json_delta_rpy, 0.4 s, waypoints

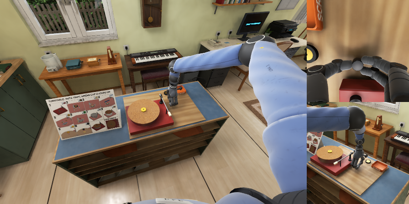R 867 -256 890, -1 0 -100, -99 -17 1, 20, tips 0 -25 158, 15 18 160, -15 17 160. Base. Head -7 46. Camera 140 -16 1680, 69 -8 -72, -12 -99 0

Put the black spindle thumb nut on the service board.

{"arm": {"position": {"x": 0.1, "y": 0.0, "z": -15.7}, "rotation": {"roll": -0.1, "pitch": -0.7, "yaw": 0.0}, "grip": 0.03, "thumb": {"thumb_x": 0.0, "thumb_y": 4.0, "thumb_z": -1.0}, "index": {"index_x": 0.0, "index_y": -4.0, "index_z": -2.0}, "middle": {"middle_x": 0.0, "middle_y": -6.9, "middle_z": -3.9}}, "base": {"forward": 0.0, "left": 0.1, "turn_left": 0.0}}
